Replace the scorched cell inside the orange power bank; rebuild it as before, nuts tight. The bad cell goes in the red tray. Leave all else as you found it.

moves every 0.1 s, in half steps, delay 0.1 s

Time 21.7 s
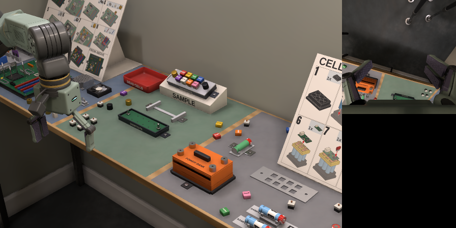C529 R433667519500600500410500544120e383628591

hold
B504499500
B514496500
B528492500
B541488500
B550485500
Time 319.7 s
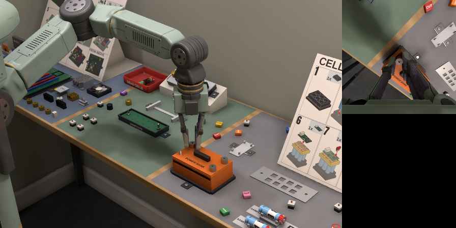C529 R504696562500600500598500478015e433632618

R500500500500618500500
R500500500500618500500
R500500500500618500500
R500502500500620500500
R502500501500618500500
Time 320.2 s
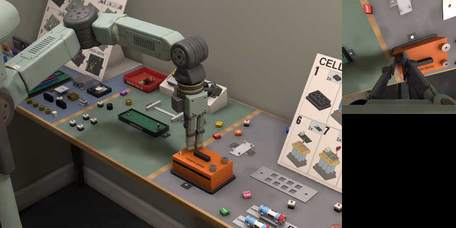C529 R504696562500600500524500403015e435638620

R502500501500622500500
R500502500500622500500
R500500500500618500500
R500500500500618500500e506526502
R500500500500620500500
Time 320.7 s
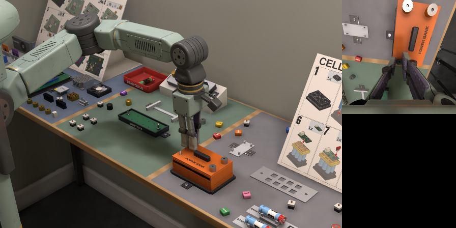C529 R504696562500600500422500437015e436644620

R500500500500620500500
R500500500500622500500
R500500500500618500500
R500500500500620500500
R500500500500618500500
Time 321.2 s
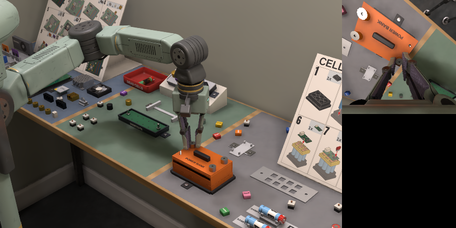C529 R504696562500600500410500543015e436648621

R498500499500620500500
R500500500500620500500
R500500500500622500500e498488499
R500500500500620500500
R500500500500612500510
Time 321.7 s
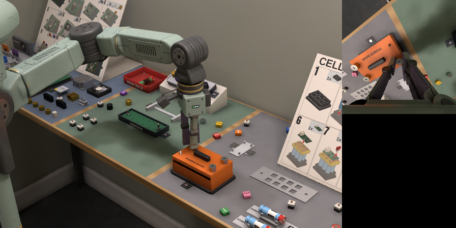C529 R504696562500600500500500600015e436649620

R500500500500566500508
R500502500500514500500
R500502500500452500500
R500500500500404500500
R500498500500386500500
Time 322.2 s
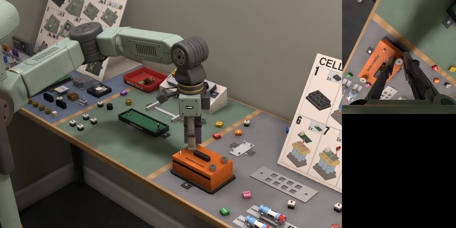C529 R504696562500600500492500600024e436648621

R500500500500382500500
R500500500500380500500
R500500500500382500500
R500500500500384500500
R499500502500384500500
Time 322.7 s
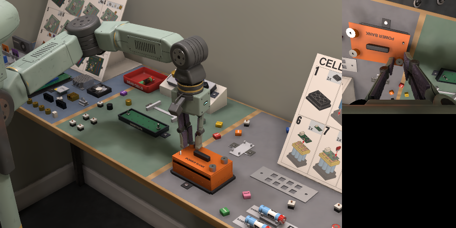C529 R504696562500600500407500537024e435643620

R501500503500382500500
R500500500500382500500
R500500500500380500500
R500500500500382500500
R500500500500382500500e496484499
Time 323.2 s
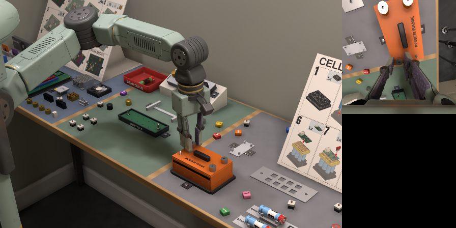C529 R504696562500600500425500433024e434637619

R500500500500380500500
R500500500500384500500
R500498500500380500500
R498498499500382500500
R498500499500382500500e496490499
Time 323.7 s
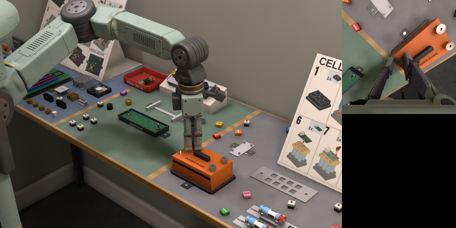C529 R504696562500600500527500404024e433630618

R499500502500380500500e497502503
R500500500500382500500
R500500500500384500500e499504502
R501500498500380500500e501506503
R500502500500380500500
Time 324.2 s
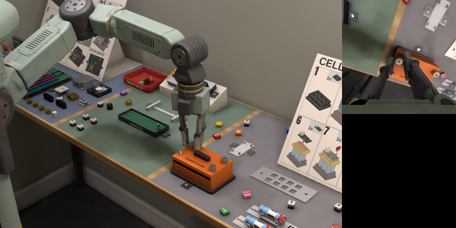C529 R504696562500600500598500482024e433630618

R501498498500390500484
R499498497500430500500
R500500500500480500500
R499502502500544500500
R499500502500594500500
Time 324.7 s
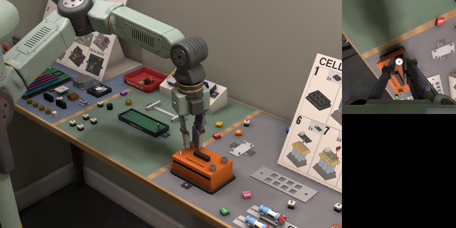C529 R504696562500600500598500521016e432627617

R500500500500614500500
R500500500500618500500e507536509
R500500500500620500500
R502500501500620500500
R502500501500622500500
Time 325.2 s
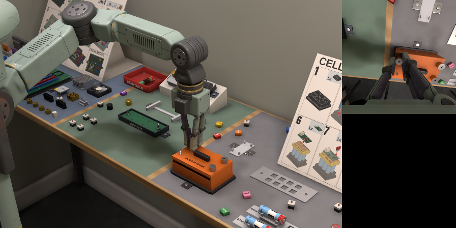C529 R504696562500600500563500423015e434635619

R502500501500622500500
R500500500500618500500
R500500500500618500500
R500500500500622500500
R500500500500620500500
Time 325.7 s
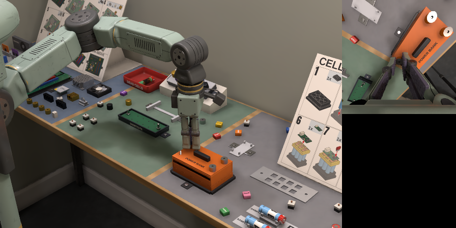C529 R504696563500600501457500410015e435641620

R500500500500618500500
R501500498500618500500e506526500
R501500498500620500500
R500500500499622502500
R500500500499620502500
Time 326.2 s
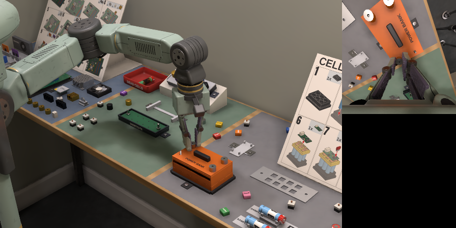C529 R504696562500600500400500499015e436647620

R500500500500620500500
R500500500500620500500
R500500500500620500500
R500500500500620500500
R500500500500618500500
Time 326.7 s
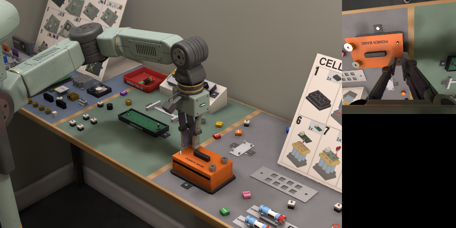C529 R504696562500600500455500589016e437650620

R500500500500602500500e498486499
R502500501501582498500
R500500500501566498500
R500500500500550500500
R500500500500528500500
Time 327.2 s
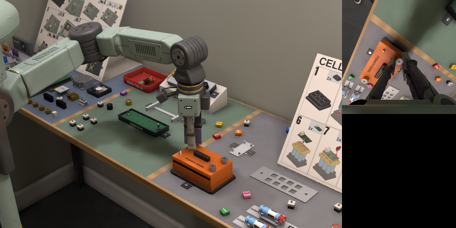C529 R504696562500600500526500597016e436649621

R500500500500510500500
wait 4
R500502500
hold
hold
R500502500500520500500
R500502500500536500500
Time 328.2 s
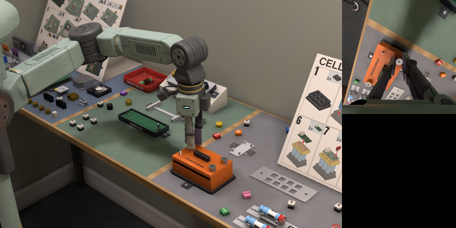C529 R504696562500600500532500595015e436649621

R500502500500528500500
hold
hold
R502502501500502500511
hold
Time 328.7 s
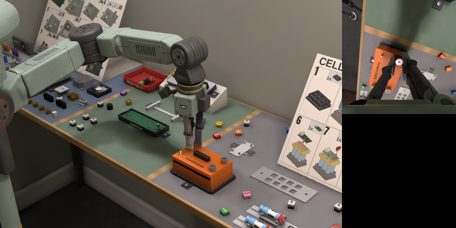C529 R504696562500600500546500589016e436650621

hold
hold
R498496499
R498480499
R501464503500492500500
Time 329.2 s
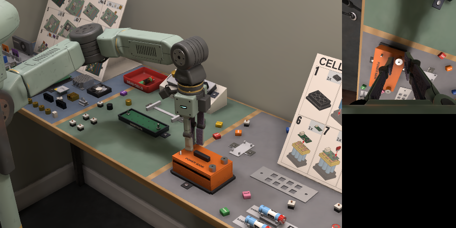C529 R504696562500600500547500588027e436649620

R505466521500454500500
R509480542500412500500
R512498567500394500500
R516510586500392500500
R516518595500390500500
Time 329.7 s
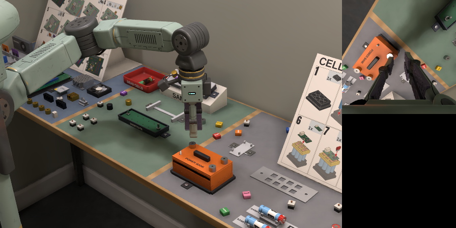C529 R506691573500600500484500599027e431645624

R518524595500388500500
R517524593500392500500
R516524595502390501500
R516524590502390501500
R516524584501390498500
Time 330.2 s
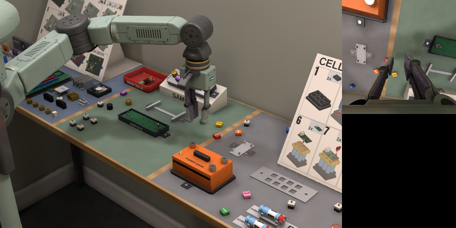C529 R511697599499600500407500536027e426645627

R513520570501392498500
R510516556500396500500
R507510537502414501500
R504508523503436499500
R503504510501468498500
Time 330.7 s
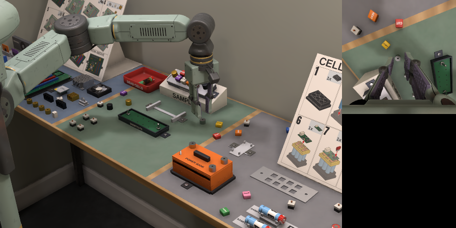C529 R514701615500600500415499448027e425645628

R500500504500490500500
hold
hold
R499510497
R499520497
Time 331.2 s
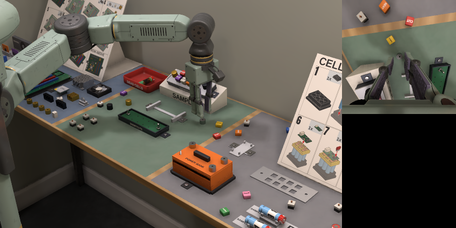C529 R514702615500600500420500440027e425646628

R500528500
R500532500
R500528500
R500520500
hold
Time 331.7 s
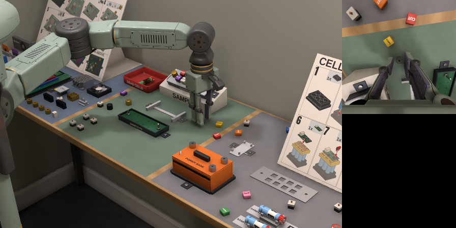C529 R514709615500600500420500440027e425649629

hold
R500500500500500500481
hold
hold
hold
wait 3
